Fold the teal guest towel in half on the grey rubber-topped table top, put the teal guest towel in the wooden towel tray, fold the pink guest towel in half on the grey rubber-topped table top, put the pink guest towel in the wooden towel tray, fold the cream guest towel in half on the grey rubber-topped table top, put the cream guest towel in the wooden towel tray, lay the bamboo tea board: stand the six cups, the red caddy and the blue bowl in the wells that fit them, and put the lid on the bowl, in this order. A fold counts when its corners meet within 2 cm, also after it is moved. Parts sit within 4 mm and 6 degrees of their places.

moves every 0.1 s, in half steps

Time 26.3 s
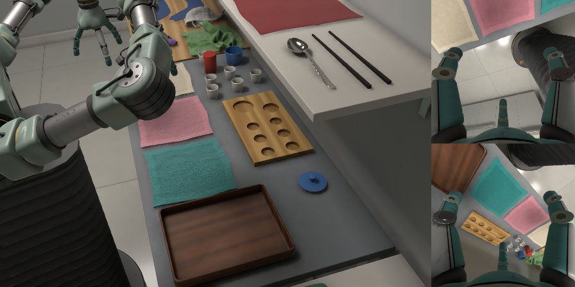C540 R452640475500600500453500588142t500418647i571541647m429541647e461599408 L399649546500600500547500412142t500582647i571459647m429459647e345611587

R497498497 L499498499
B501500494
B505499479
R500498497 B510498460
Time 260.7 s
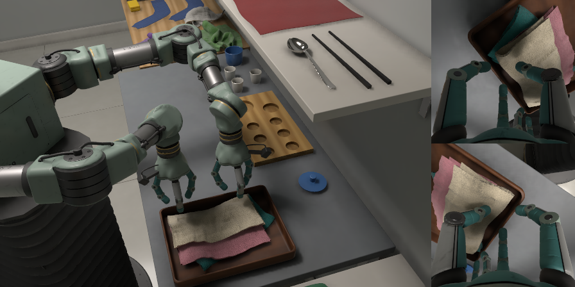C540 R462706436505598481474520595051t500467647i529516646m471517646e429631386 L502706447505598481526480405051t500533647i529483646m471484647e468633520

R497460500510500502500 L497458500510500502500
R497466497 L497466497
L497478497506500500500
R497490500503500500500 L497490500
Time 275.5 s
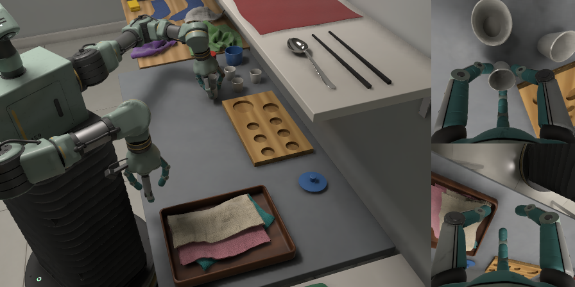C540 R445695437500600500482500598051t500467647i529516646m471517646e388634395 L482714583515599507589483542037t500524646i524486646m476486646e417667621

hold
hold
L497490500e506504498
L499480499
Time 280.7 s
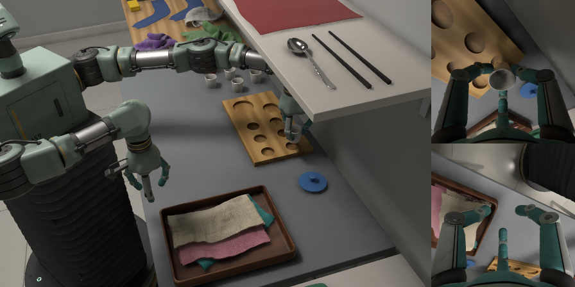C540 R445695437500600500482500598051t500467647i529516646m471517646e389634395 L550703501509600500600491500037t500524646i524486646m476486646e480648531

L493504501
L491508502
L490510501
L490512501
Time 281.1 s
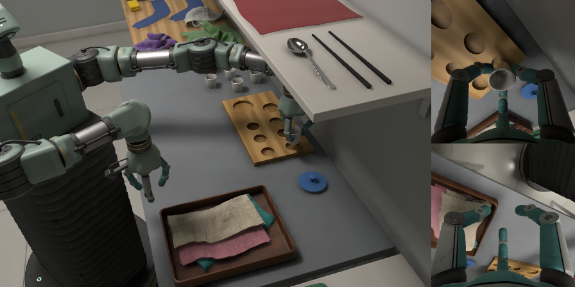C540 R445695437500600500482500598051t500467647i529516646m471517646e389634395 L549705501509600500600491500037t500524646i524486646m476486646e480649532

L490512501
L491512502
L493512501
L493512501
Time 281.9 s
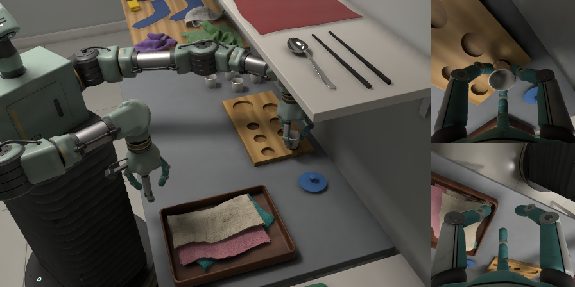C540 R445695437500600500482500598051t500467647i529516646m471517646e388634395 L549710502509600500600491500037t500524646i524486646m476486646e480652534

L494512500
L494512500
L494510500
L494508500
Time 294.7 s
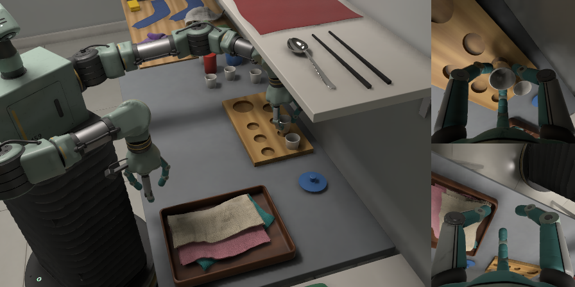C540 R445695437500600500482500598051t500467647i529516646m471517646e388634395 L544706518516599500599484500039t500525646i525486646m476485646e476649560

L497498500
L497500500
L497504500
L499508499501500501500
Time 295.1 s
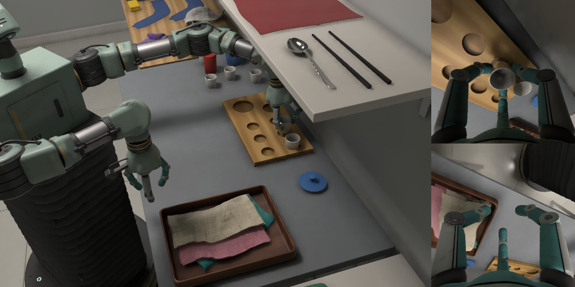C540 R445695437500600500482500598051t500467647i529516646m471517646e388634395 L544706518516599500599484500039t500525646i525485646m476485646e476649560

L499510499
L499512499
L497512500
L497512500
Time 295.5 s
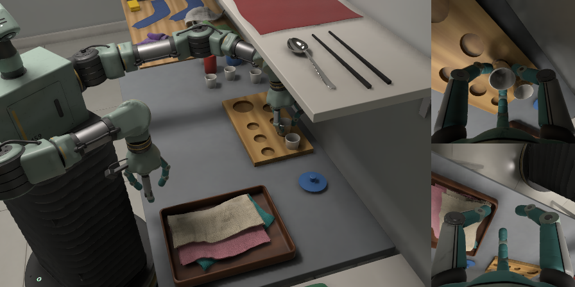C540 R445695437500600500482500598051t500467647i529516646m471517646e388634395 L544709518515599501599485500039t500525646i525485646m476485646e477650559

L497512500
L497512500
L497512500
L497510500
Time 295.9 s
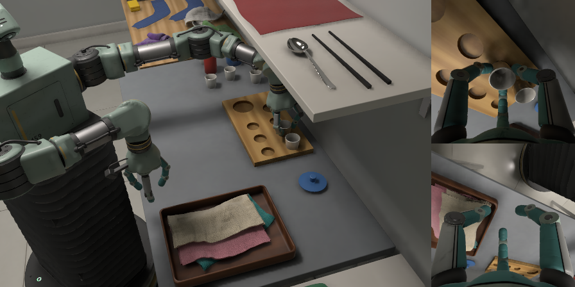C540 R445695437500600500482500598051t500467647i529516646m471517646e388634395 L544712518515599501599485500039t500525646i525485646m476485646e477651559

L497506500
hold
L494502500
hold
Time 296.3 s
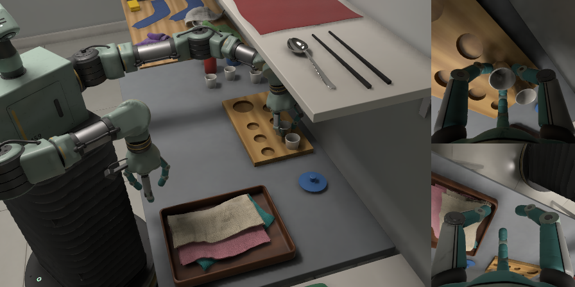C540 R445695437500600500482500598051t500467647i529516646m471517646e388634395 L544712518515599500599485500039t500525646i525485646m476486646e477652559

hold
L497496500
hold
hold
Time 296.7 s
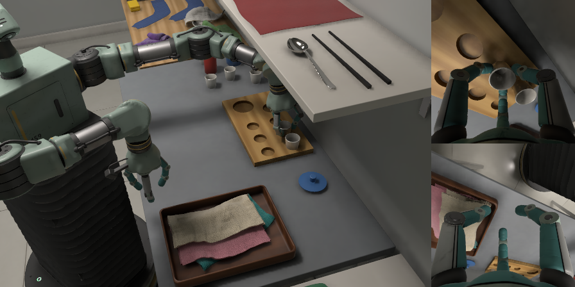C540 R445695437500600500482500598051t500467647i529516646m471517646e388634395 L544712518515599501599485500039t500525646i525486646m476486646e477652559

hold
hold
hold
Lt500497499i495502499m504503499
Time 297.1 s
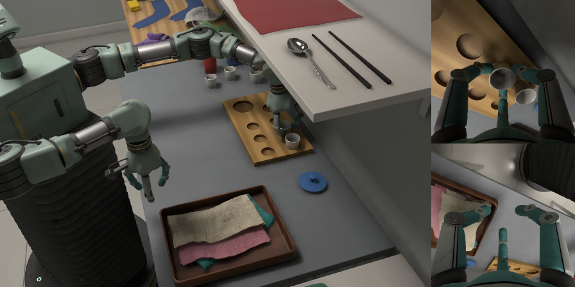C540 R445695437500600500482500598051t500467647i529516646m471517646e388634395 L544712518515599501599485500039t500525646i525486646m476486646e477652559

L496494501t500499500i499500500m501500500
Lt500502500i501499500m499499500
L496494501t500503500i502499500m498499500
Lt500504500i503498500m497498500
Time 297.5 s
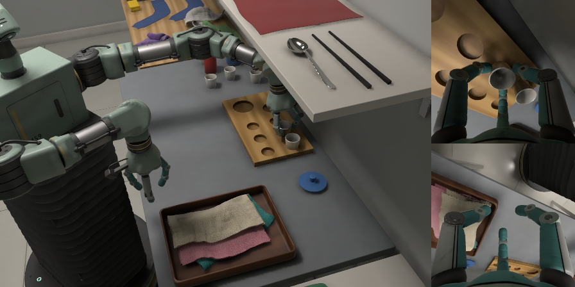C540 R445695437500600500482500598051t500467647i529516646m471517646e388634395 L544712518515599501599485500043t500528647i526484647m474484647e477652559

Lt500509500i507496500m493496500
Lt500509500
hold
Li502499500m498499500
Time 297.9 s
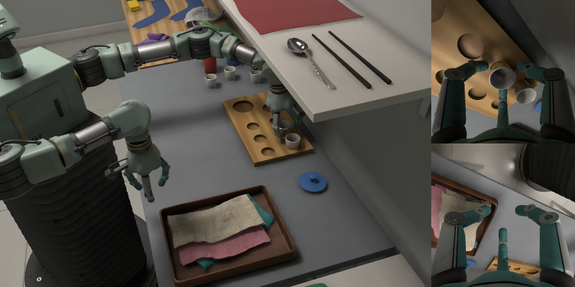C540 R445695437500600500482500598051t500467647i529516646m471517646e388634395 L544712518515599501599485500059t500537647i532481647m468481647e477652559

hold
Lt500501500
hold
L496494498
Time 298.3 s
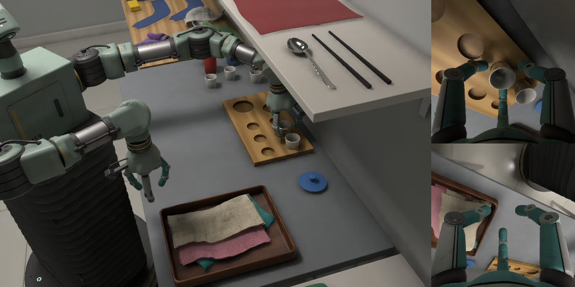C540 R445695437500600500482500598051t500467647i529516646m471517646e388634395 L544712518515599501599485500060t500538647i533481647m467481647e477652559

L496488498
L496480498
L497468500
L497456500
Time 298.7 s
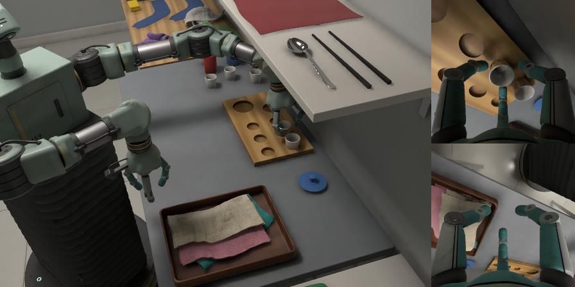C540 R445695437500600500482500598051t500467647i529516646m471517646e388634395 L544709518515599501599485500060t500538647i533481647m467481647e477651559

L496444504500498500500
L493436514500494500500
L486444536500486500500
L481458560501478499500
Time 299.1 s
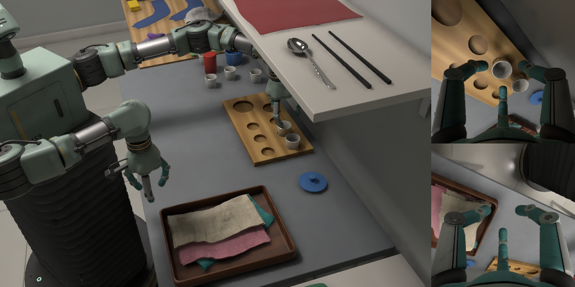C540 R445695437500600500482500598051t500467647i529516646m471517646e388634395 L543701521515599501599485504060t500538647i533481647m467481647e476647560

L474478585501470499500
L471490600501464499500
L469496607499460499500
L469498610499458499500
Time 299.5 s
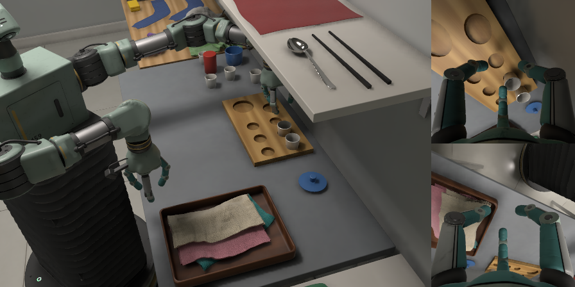C540 R445695437500600500482500598051t500467647i529516646m471517646e388634395 L540699536516599504596484523060t500538647i533481647m467481647e472647571

L469498610500458500500
L468498609500458500500
L468500609501460499500
L469500610501460499500
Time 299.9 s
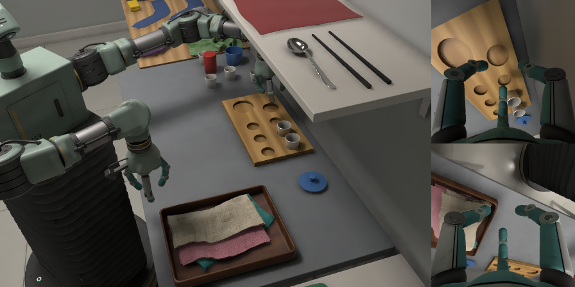C540 R445695437500600500482500598051t500467647i529516646m471517646e388634395 L536699553515599507589483543060t500538647i533481647m467481647e466649582

L469500610501460499500
L469500610500458500500
L469500610500458500500
L469498610500458500500
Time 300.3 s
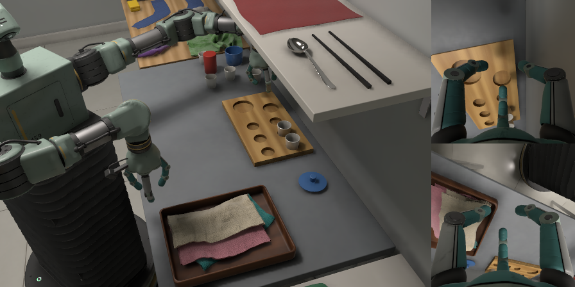C540 R445695437500600500482500598051t500467647i529516646m471517646e388634394 L532700571513599511577483562060t500538647i533481647m467481647e460651591

L469498610501458499500
L469500610501460499500
L471504609501460499500
L475506608500462500500
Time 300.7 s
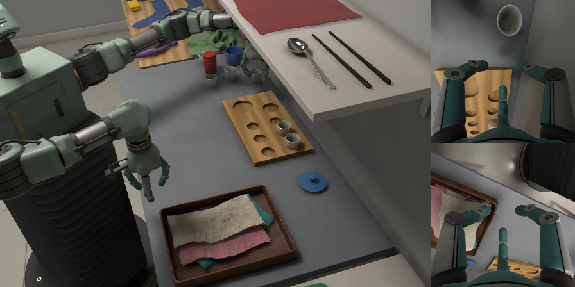C540 R445695437500600500482500598051t500467647i529516646m471517646e388634394 L528701588511598513561483577060t500538647i533481647m467481647e454654598

L480510601500464500500
L484514594500468500500
L488512577501472499500
L489510563501478499500
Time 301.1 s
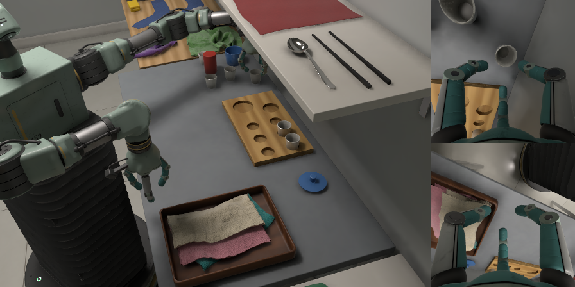C540 R445695437500600500482500598051t500467647i529516646m471517646e388634394 L526703602508599515547483587060t500538647i533481647m467481647e451656601

L490506546501484499500
L492504534500488500500
hold
L497498508
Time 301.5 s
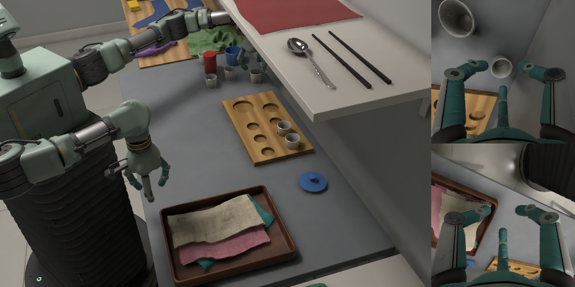C540 R445695437500600500482500598051t500467647i529516646m471517646e388634394 L525704608507599515541483589060t500538647i533481647m467481647e451656602

hold
hold
hold
L496500501
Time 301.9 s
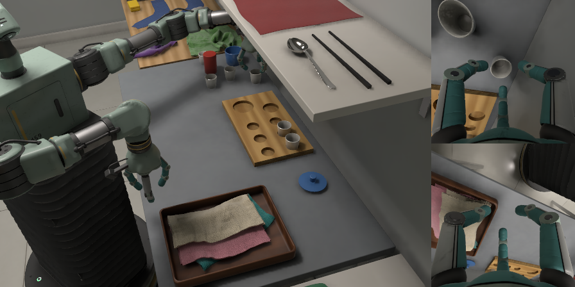C540 R445695437500600500482500598051t500467647i529516646m471517646e388634394 L525704608507599516541483590060t500538647i533481647m467481647e451656602

L497506503
L497514503
L498520504
L498524504
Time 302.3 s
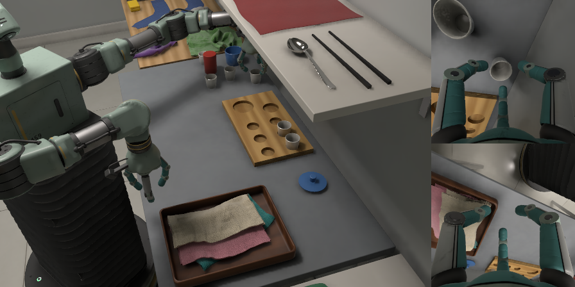C540 R445695437500600500482500598051t500467647i529516646m471517646e388634394 L526707608507599516541483589060t500538647i533481647m467481647e451656602

L497526503
L496526501
L496526501
L497522500
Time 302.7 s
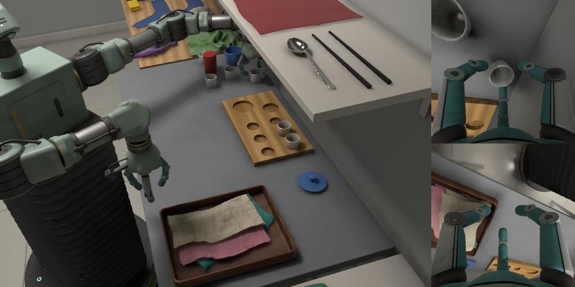C540 R445695437500600500482500598051t500467647i529516646m471517646e388634394 L526712609507599516541483589060t500538647i533481647m467481647e450657602

L497518500
hold
hold
hold
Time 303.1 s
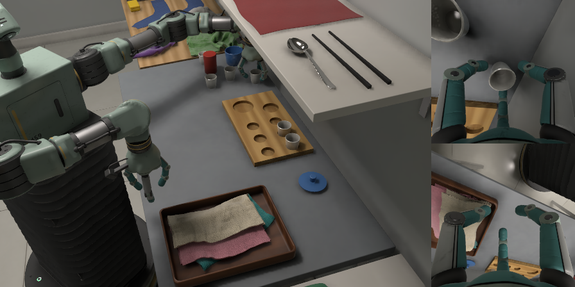C540 R445695437500600500482500598051t500467647i529516646m471517646e388634394 L526714609507599516541483589060t500538647i533481647m467481647e450657602

hold
Lt500496500i496502500m504503500
Lt500495500i496503500
Lt500495500i496503500m505503500
Lt500495500i496503500m505503500
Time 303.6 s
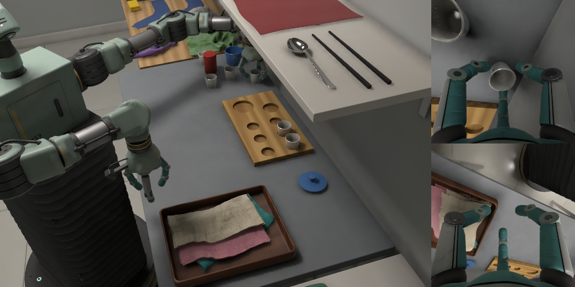C540 R445695437500600500482500598051t500467647i529516646m471517646e388634394 L526714609507599516541483589050t500533647i529483647m471484647e450657602

Lt500495500i496503500m505503500
Lt500495500i496502500m505503500
Lt500495500i496502500m505503500
Lt500495500i495502500m501500500
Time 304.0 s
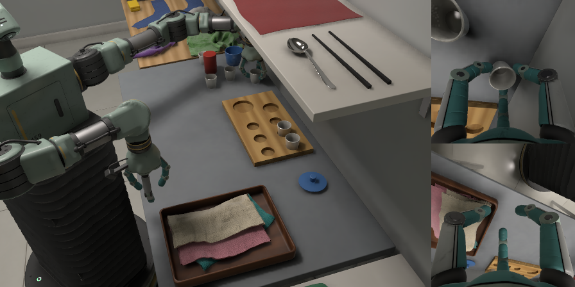C540 R445695437500600500482500598051t500467647i529516646m471517646e388634394 L526714609507599516541483590041t500527647i526485647m475486647e450657602

Lt500495500i499500500
Lt500498499i497502499m505502498
Lt500496498i493504497m510506496
Lm509506497
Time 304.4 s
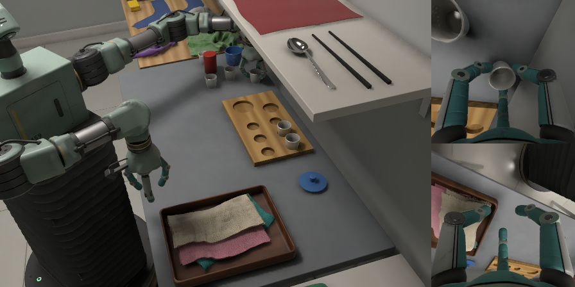C540 R445695437500600500482500598051t500467647i529516646m471517646e388634394 L526714609507599516541483590039t500526646i525486647m476487647e450657602

Lm508504497
hold
hold
L497488500i492503498
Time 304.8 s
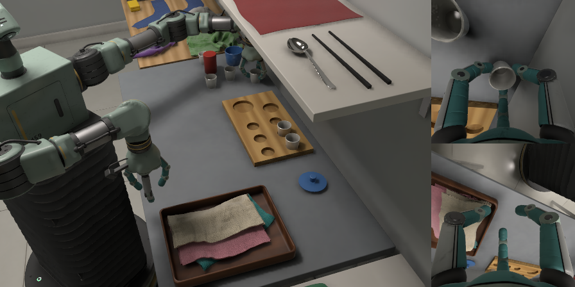C540 R445695437500600500482500598051t500467647i529516646m471517646e388634394 L526714609507599516541483589038t500526646i525486647m476487647e450657602

L497480500t500495498
L497466500i492503497
L497456497m508504497
L495446488500502500500
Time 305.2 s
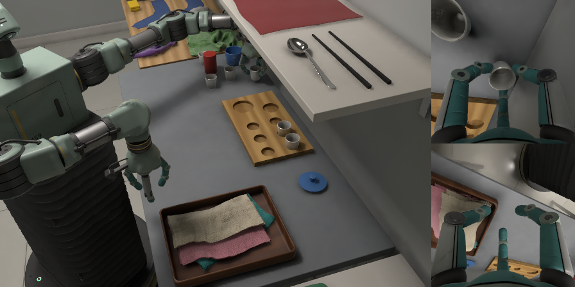C540 R445695437500600500482500598051t500467647i529516646m471517646e388634394 L526710609507599515541483590038t500526646i525486646m476487647e450657602

L496444474500506500500i492504497m509505497
L495452449501512501500
L495466425500518503500i491504497
L496480405500524503500
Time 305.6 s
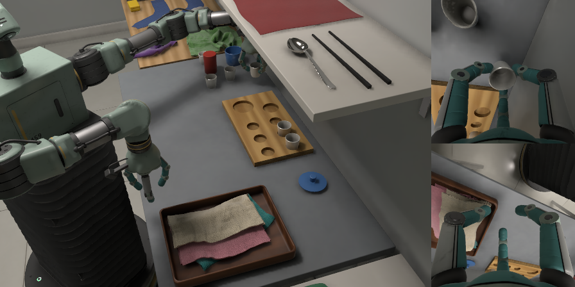C540 R445695437500600500482500598051t500467647i529516646m471517646e388634394 L525703601508599515547483587038t500526646i525486646m476487647e451656601

L496490396500528503500t500495498
L499494399500534503500
L503496404500538503500t500494498m510505497
L508496413499542501500
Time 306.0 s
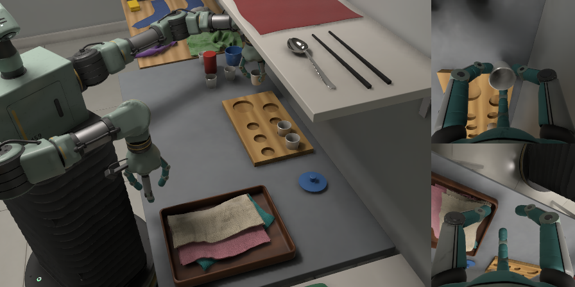C540 R445695437500600500482500598051t500467647i529516646m471517646e388634394 L526703585509599514562484577038t500526646i525486646m476487647e453655599

L511496416500542500500
L512496420500544500500
Re504502504 L515496420500544500500e527486471
L513496421499544499500e527486471
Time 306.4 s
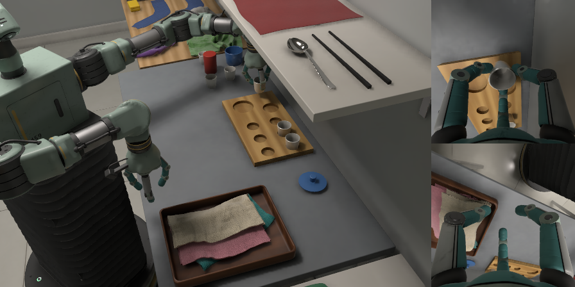C540 R445695437500600500482500598051t500467647i529516646m471517646e388634394 L528703573511599512578484560038t500525646i525486646m476487647e457654596

L515494423499544499500e527484468
L515494423499546499500
L515494423500546500500
L513496421500546500500
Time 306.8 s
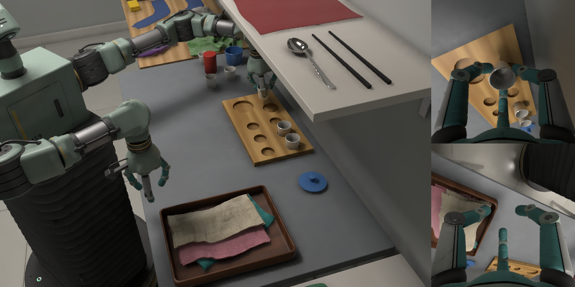C540 R445695437500600500482500598051t500467647i529516646m471517646e388634395 L531703561514599508590484539038t500525646i525486646m476487647e460652591

L513496421500544500500
L515498420500544500500
L516498422499542499500
L519504422499538499500
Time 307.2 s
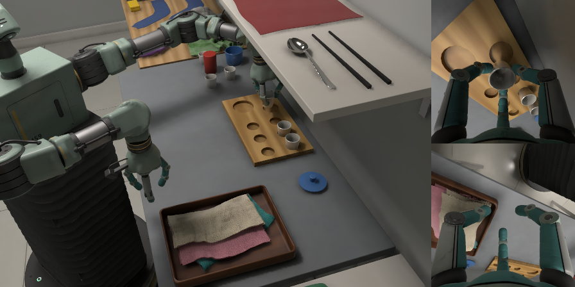C540 R445695437500600500482500598051t500467647i529516646m471517646e388634395 L533703548516599505597484517038t500525646i525486646m476487647e465650585

L520508426500532500500
L521512433500526500500
L520512445500520500500
L515510457
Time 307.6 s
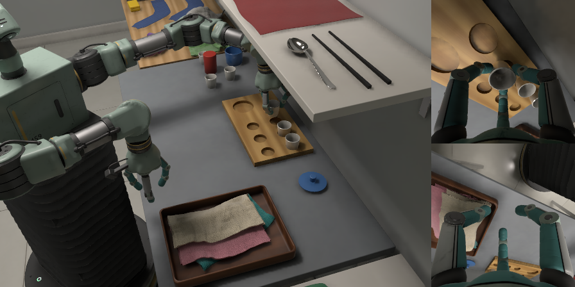C540 R445695437500600500482500598051t500467647i529516646m471517646e388634395 L537705538516599502599484503038t500525646i525486646m476487647e469649578

L510506469499508499500
hold
L501498492
hold
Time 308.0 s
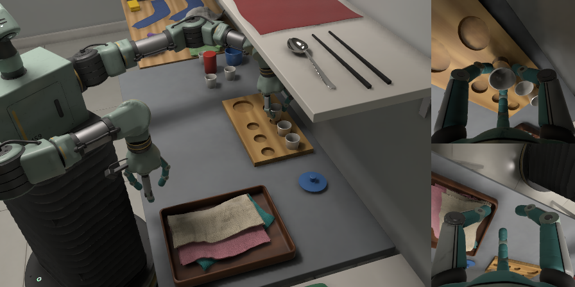C540 R445695437500600500482500598051t500467647i529516646m471517646e388634395 L538706535516599501599484501038t500525646i525486646m476487647e470650575

Lt500495499i490504497m511504496
hold
hold
hold
L497498500
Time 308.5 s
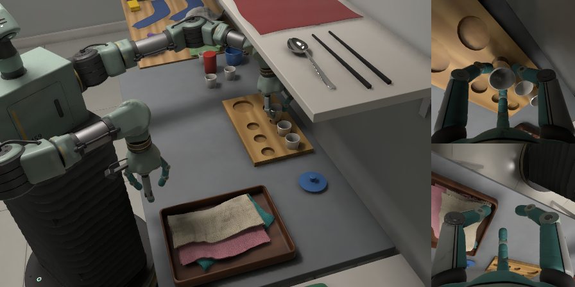C540 R445695437500600500482500598051t500467647i529516646m471517646e388634395 L538706535516599501599484501038t500525646i525486647m477486647e471650575

L499502499499502501500
L500506500
L500510500497500503500
L500510500
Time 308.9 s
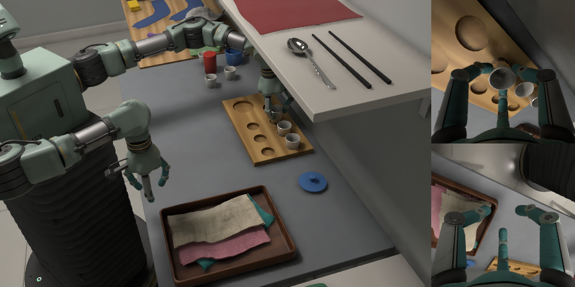C540 R445695437500600500482500598051t500467647i529516646m471517646e388634395 L538708535515599500599485501038t500525646i525486647m477486647e471650575

L499512499499500501500
L499512499
L497512500
L497512500
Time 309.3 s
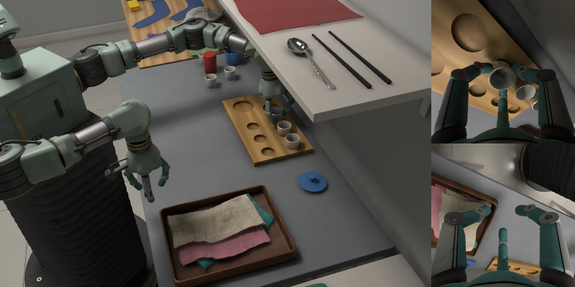C540 R445695437500600500482500598051t500467647i529516646m471517646e388634395 L539710535515599500599485500038t500525646i525486647m477486647e471651574

L497512500
L497510500
L497508500
L496506501
